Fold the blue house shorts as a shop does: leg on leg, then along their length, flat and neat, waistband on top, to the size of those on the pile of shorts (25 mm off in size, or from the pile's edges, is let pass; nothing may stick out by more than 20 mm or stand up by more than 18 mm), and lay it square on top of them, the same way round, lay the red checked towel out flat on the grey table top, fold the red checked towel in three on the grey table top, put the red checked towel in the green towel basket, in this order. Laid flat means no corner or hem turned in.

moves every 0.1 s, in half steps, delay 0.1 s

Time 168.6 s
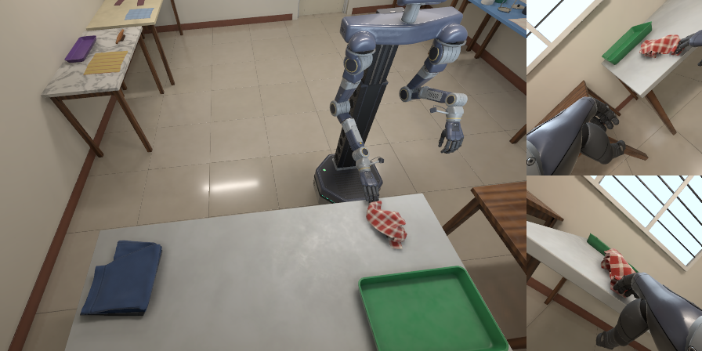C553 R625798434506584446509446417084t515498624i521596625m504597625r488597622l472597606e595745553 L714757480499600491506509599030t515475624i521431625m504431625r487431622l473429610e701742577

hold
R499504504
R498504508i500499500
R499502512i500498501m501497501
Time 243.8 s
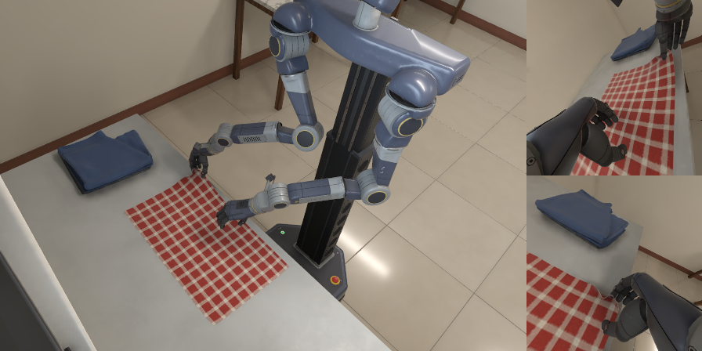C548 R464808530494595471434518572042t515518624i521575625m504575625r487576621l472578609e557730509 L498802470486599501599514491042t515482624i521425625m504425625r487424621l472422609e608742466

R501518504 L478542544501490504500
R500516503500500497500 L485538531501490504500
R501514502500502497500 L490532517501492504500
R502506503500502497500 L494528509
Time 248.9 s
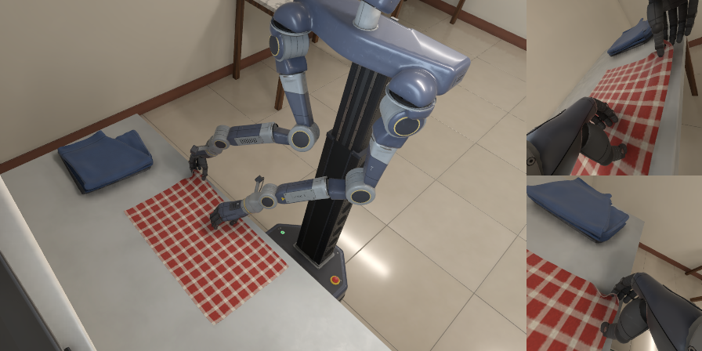C548 R464811531498596471435520573063t515508625i521586626m504587625r487587622l472590609e555731509 L493817479483599500599517499041t515481624i521425625m504425625r487424621l472422609e599742466

R505486506t500480498i500521498m500519500r500520500l501512495 Lt500501500
R503486508i500516497
R503488508i500514494l499507496 Lt498504501
R505492504i500505498l499504498e506500505
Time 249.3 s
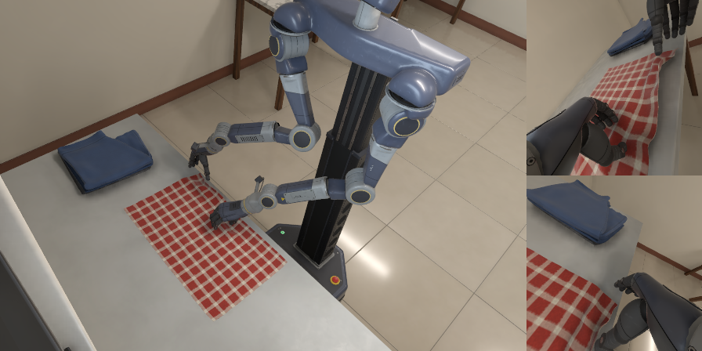C548 R464809532497596471435520573096t515489623i521608623m504606626r487607622l473602603e556731509 L493818479483599500599517499040t516479624i521425625m504425625r487424621l472422609e599742466

Ri500499501m500501500 Lt498504501
R501498502i500496502
Ri500496502 Lt498504500
hold
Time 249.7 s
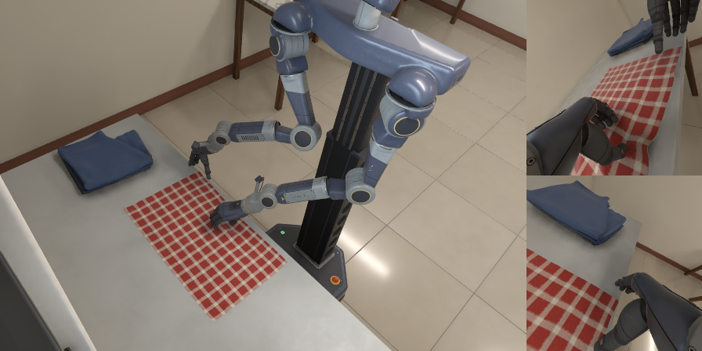C548 R465808532497596471435520573096t515488623i521606624m504606626r487607622l472605602e556731509 L493817479483599500599517499041t515481624i521425625m504425625r487424621l472422609e599742466

hold
Lt499504500
R502498499 L504502499
R503498498
Lt499503501
hold
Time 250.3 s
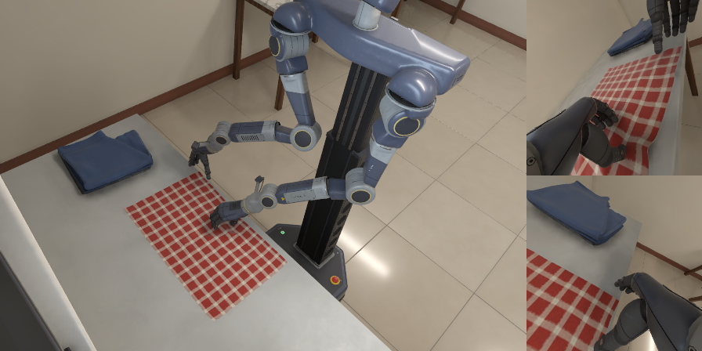C548 R465808532497596471435520573096t515488623i521606624m504606626r487607622l472605602e556731509 L493817479483599500599517499042t514482625i521425625m504425625r487424621l472422609e599742466

hold
Lt500502500
hold
hold
hold
Lt500502500
hold
hold
hold
Lt500501501
hold
hold
hold
Lt501501500
hold
hold
hold
hold
Lt501501500
hold
hold
hold
Lt501501500
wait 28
R502488499t500511502i500491502m500494500r500494500l500496502 L503492500
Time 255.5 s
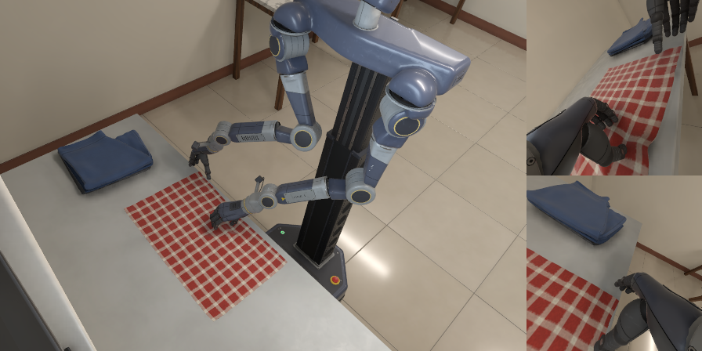C548 R465808532497596471435520573096t515488623i521606624m504606626r487607622l472605602e557731509 L493817479483599500599517499042t515482624i521425625m504425625r487424621l472422609e599742466

R500474497t500517502i500485502m500488500r500488500l500491505 L504482499
R500466493t500516501i500486501 L504472499
R501462492t500511500i500490500m500489500r500489500l500494503 L507468500t499500500
R501460492t500510500i500492500m500488500r500489500l501491503 L507464500t499499500
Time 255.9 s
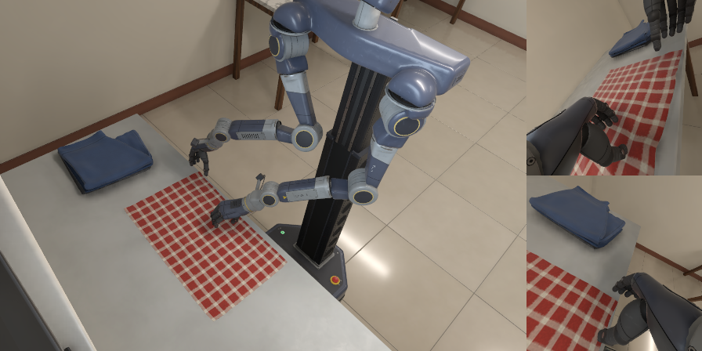C548 R465801531497596471435520573071t515505625i521590626m504594626r487594622l472596607e558729507 L494812478483599500599517499042t516482624i521425625m504425625r487424621l472422609e602742466

R501460492t500513500i500491500m500488500r500489500l501490502 L506466498
R501464494t500513500i500491500m500488500r500489500l500490502e507496500 L504472499
R502472496t500510500i500491500m500488500r500488500l500487500e506498501 L503476500
R502484499t500502500m500493500r500489500l500489500 L503486500
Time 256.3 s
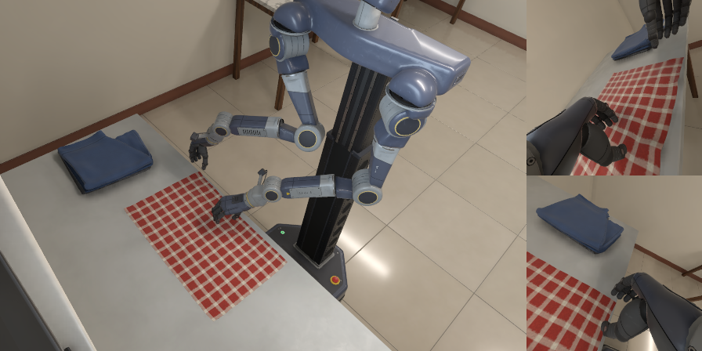C548 R465794529497596471435520574045t515519625i521579626m504579626r487580622l472583609e559728506 L495806478483599500599517499041t515481624i521425625m504425625r487424621l472422609e605742466

Rt500502500i500493500m500494500r500495500l500496500
Rt500501499i500496499m500499499r500497500l500497500
Rt501509498i500493498m500497499
Rt500501499i500497499
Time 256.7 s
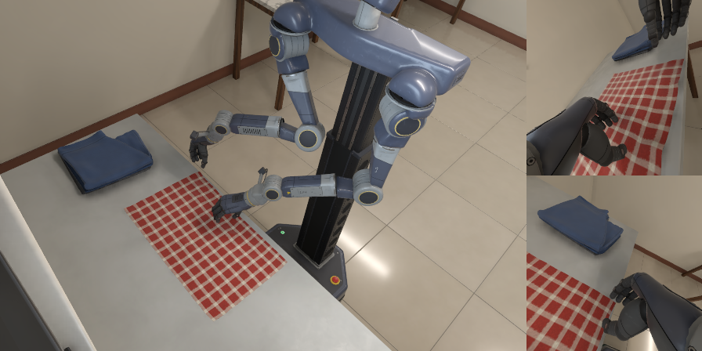C548 R464793529497596471435520573035t515522624i521572625m504574625r487573622l473575609e559728506 L495805478483599500599517499041t515481624i521425625m504425625r487424621l472422609e605742466

Rt500506499i500495499m500497500
Rt499497501i500502501m500499501
hold
Rm500501500
hold
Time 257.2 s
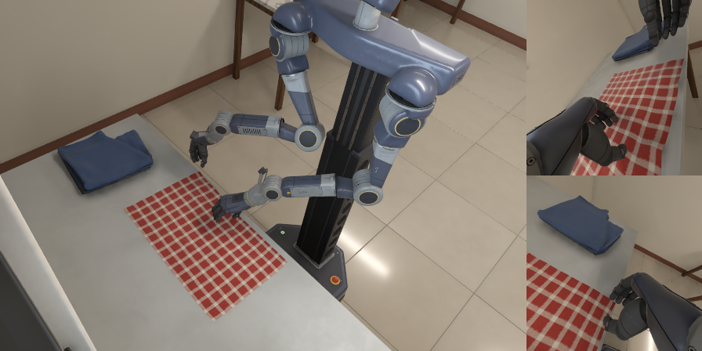C548 R465793529497596471435520573034t515522624i521572625m504572625r487573622l473575609e559728506 L495805478483599500599517499041t515481624i521425625m504425625r487424621l472422609e605742466

Rt500499500
hold
R500496497501498502500 L509492498500502500500
R500490493 L522482493500506500500
R500484490502496503500 L533472491500510500500
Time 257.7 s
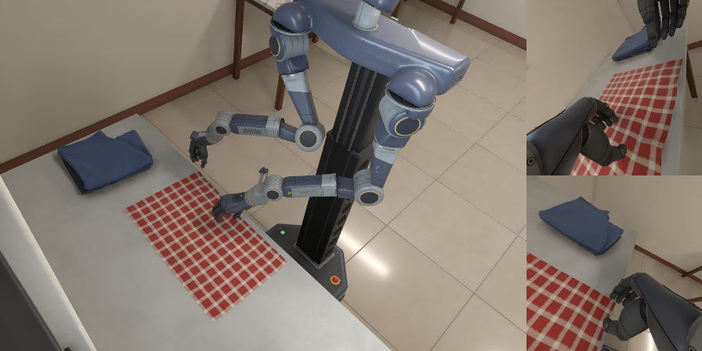C548 R464792528497596472434520573035t515522624i521572626m504572625r487573622l473575609e559727505 L497804477483599501598517496041t515481624i521425625m504425625r487424621l472422609e607742466

R500480487505494504500 L542466489499512498500
R499478486505494504500 L548462487499514498500
R499478486505494504500 L551458485499516498500
R498476484505492504500 L554456485499518496500
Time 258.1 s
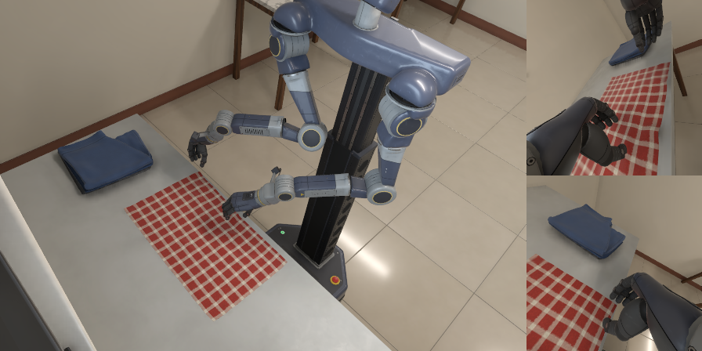C548 R464788525496597475431515570035t515522624i521572626m504572625r487573622l473575609e561726504 L507795474484599502598516486041t515481624i521425625m504425625r487424621l472422609e617742468

R497474482505492504500 L555454484499518496500
R497472482504492505500 L558452484498518497500
R499474481505492506500e511496502 L561450485498518497500
R499474481506492505500e511496502 L561450485499518496500
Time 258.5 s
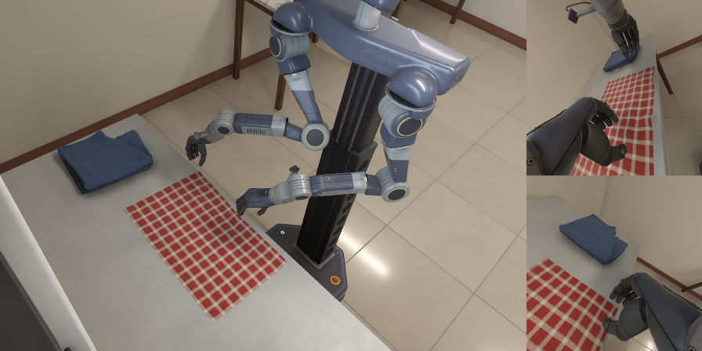C548 R463782521494598479426510566035t515522624i521572626m504572625r487573622l473575609e564724504 L520785470487599502595513472041t515481624i521425625m504425625r487424621l472422609e627740470

R499472481505494504500e507496500 L560452483499518496500
R497474482505494504500 L557454483499518496500
R495476484505492504500 L555456484499518496500
R496476485505492504500 L552458486500516497500
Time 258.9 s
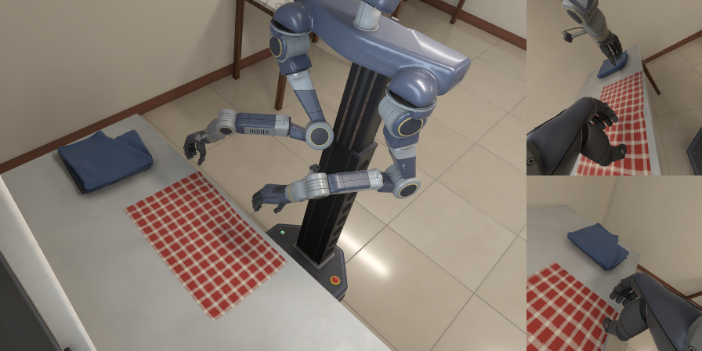C548 R462776517492598483422505563035t515522624i521572626m504572625r487573622l473575609e565724504 L533774467490599503591511459041t515481624i521425625m504425625r487424621l472422609e633737473

R499478488504494505500 L546462488500514497500
R499480488504496505500 L543466491499514496500
R500484490504496502500 L537470493499512496500
R500490493501496502500 L525480494500508497500
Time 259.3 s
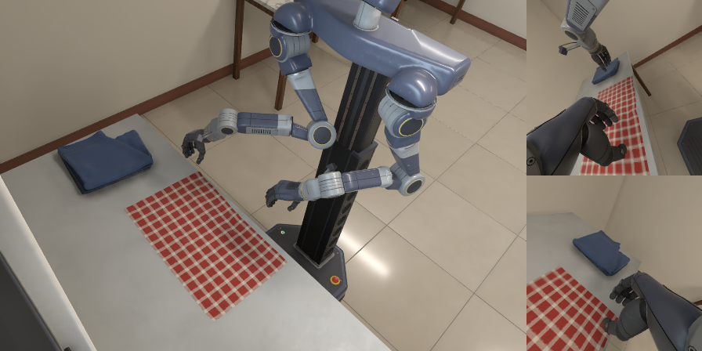C548 R461772514490599486420500559035t515522624i521572626m504572625r487573622l473575609e566723503 L542766464492600504586509450041t515481624i521425625m504425625r487424621l472422609e635736474

L510492497
R501498502
hold
hold
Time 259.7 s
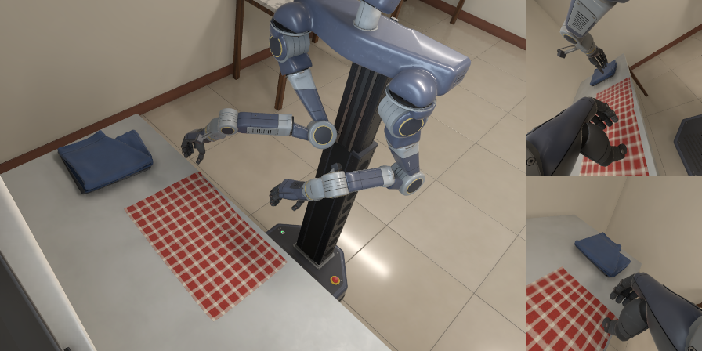C548 R461771513490598486419500559035t515522624i521572626m504572625r487573622l473575609e567723504 L543765463493600505586509449041t515481624i521425625m504425625r487424621l472422609e635736475

hold
hold
R501500504
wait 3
R500500500
R500500493500496500500
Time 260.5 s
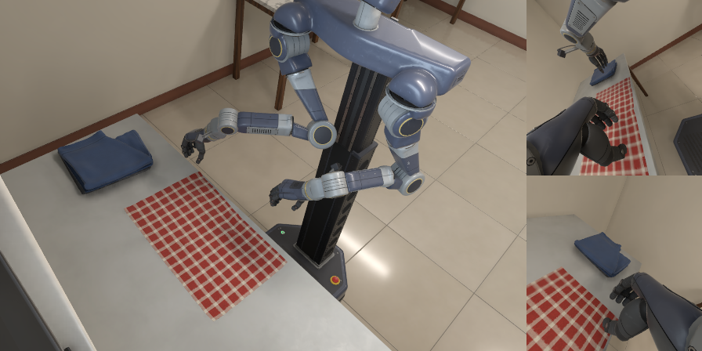C548 R461771514490598486419500559035t515522624i521572626m504572625r487573622l473575609e567723504 L543765463493600505586509449041t515481624i521425625m504425625r487424621l472422609e635736475

R497498482499492498500
R492496469495488496500
R487496455494480495500e481506494
R486494444494474495500e475506493
